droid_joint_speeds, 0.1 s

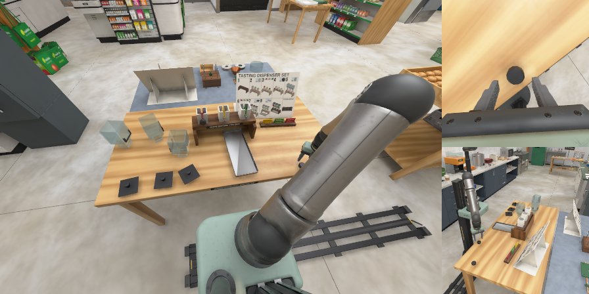R joints 57 37 6 110 -8 33 -8, 342 -380 63, 0 0 -100, -61 -79 0, 57. Torso joints 588. Base. Camera 5 138 741, 59 -10 -80, -16 -99 0

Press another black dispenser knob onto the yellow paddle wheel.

[-0.04, 0.20, -0.05, 0.02, -0.02, -0.23, 0.02, 0.48, 0.000, 0.000, 0.000, 0.00]
